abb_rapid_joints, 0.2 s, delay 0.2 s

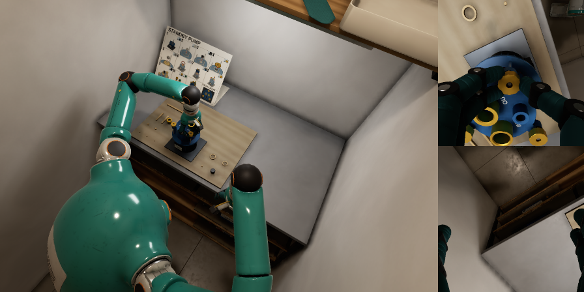R joints -6 140 76 104 -39 104 154, 325 -180 359, 0 0 -100, 0 100 0, 126, tips 0 -75 146, 12 74 147, -12 74 147. L joints 95 87 -44 121 -72 104 -117, 411 272 182, 1 0 -100, -100 -4 -1, 14, tips 0 16 145, 12 -15 147, -12 -14 146. Torso joints 402. Base. Camera 72 -377 1145, 36 45 -82, 87 -49 11
T_ROB_R: MoveAbsJ [-5.6,140.2,76.4,104.2,-38.8,103.6,154.1], vmax, fine, tool0;
T_ROB_R: g_MoveTo 126.1;
T_ROB_R: Set_thumb [0.0,-74.9,145.6];
T_ROB_R: Set_index [11.5,73.6,146.7];
T_ROB_R: Set_middle [-11.5,73.6,146.7];
T_ROB_L: MoveAbsJ [95.2,87.0,-44.4,121.0,-72.1,103.8,-116.6], vmax, fine, tool0;
T_ROB_L: g_MoveTo 13.5;
T_ROB_L: Set_thumb [0.0,16.2,145.0];
T_ROB_L: Set_index [11.5,-14.7,146.5];
T_ROB_L: Set_middle [-11.5,-14.2,146.4];
Set_torso [401.6];
Set_base [0.0,0.0,0.0];

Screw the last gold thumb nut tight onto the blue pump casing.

T_ROB_L: MoveAbsJ [92.4,85.9,-40.8,120.3,-72.5,105.5,-165.2], vmax, fine, tool0;
T_ROB_L: g_MoveTo 0.0;
T_ROB_L: Set_thumb [0.0,4.1,140.0];
T_ROB_L: Set_index [11.5,-4.7,142.8];
T_ROB_L: Set_middle [-11.5,-5.0,143.2];
Set_base [-0.1,0.0,0.0];
